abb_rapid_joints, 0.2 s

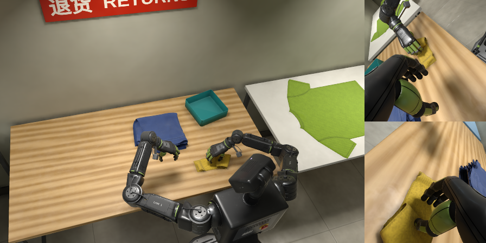R joints 58 44 -69 96 89 -59 -39, 461 -113 38, 1 0 -100, 15 99 0, 38, tips 15 21 124, 21 73 125, 4 74 125, -13 74 122, -28 75 109. L joints 76 47 -66 86 112 -85 -62, 479 189 183, 0 0 -100, 17 99 0, 59, tips 15 -10 125, 21 -84 125, 4 -84 125, -13 -85 121, -28 -87 110. Torso joints 407. Base. Camera -410 591 1673, 57 -30 -77, -38 -92 8
T_ROB_R: MoveAbsJ [58.0,43.9,-69.4,96.5,89.4,-59.3,-39.4], vmax, fine, tool0;
T_ROB_R: g_MoveTo 38.0;
T_ROB_R: Set_thumb [14.5,20.5,124.3];
T_ROB_R: Set_index [21.0,73.4,125.4];
T_ROB_R: Set_middle [3.6,73.7,125.2];
T_ROB_R: Set_ring [-12.9,74.2,121.7];
T_ROB_R: Set_little [-27.6,75.3,108.9];
T_ROB_L: MoveAbsJ [75.9,47.2,-65.6,86.0,112.2,-85.5,-61.9], vmax, fine, tool0;
T_ROB_L: g_MoveTo 59.4;
T_ROB_L: Set_thumb [14.8,-9.7,124.7];
T_ROB_L: Set_index [21.3,-84.0,125.5];
T_ROB_L: Set_middle [4.0,-84.2,125.4];
T_ROB_L: Set_ring [-12.7,-84.9,121.4];
T_ROB_L: Set_little [-27.7,-86.7,109.7];
Set_torso [406.8];
Set_base [0.0,0.0,0.0];

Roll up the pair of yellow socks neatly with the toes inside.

T_ROB_R: MoveAbsJ [57.8,44.6,-69.1,97.0,89.5,-58.9,-38.6], vmax, fine, tool0;
T_ROB_R: g_MoveTo 38.1;
T_ROB_R: Set_thumb [14.7,21.2,124.3];
T_ROB_R: Set_index [21.0,73.5,125.3];
T_ROB_R: Set_ring [-12.8,73.5,121.7];
T_ROB_R: Set_little [-27.4,74.6,108.9];
T_ROB_L: MoveAbsJ [75.9,47.2,-65.6,86.0,112.2,-85.4,-61.8], vmax, fine, tool0;
T_ROB_L: g_MoveTo 59.5;
T_ROB_L: Set_thumb [14.6,-9.5,124.6];
T_ROB_L: Set_index [21.2,-83.4,125.5];
T_ROB_L: Set_middle [4.1,-83.7,125.5];
T_ROB_L: Set_ring [-12.6,-85.1,121.4];
T_ROB_L: Set_little [-27.7,-86.2,109.7];
